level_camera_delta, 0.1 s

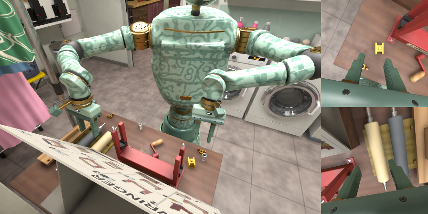R -262 464 417, -5 99 -10, -90 0 44, 54. L 162 483 401, -12 92 -37, -97 -4 23, 38. Base. Camera 619, 1 64 77, 100 -1 0

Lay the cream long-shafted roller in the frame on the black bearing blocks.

R494534503508500496500 L500500500 B500500500
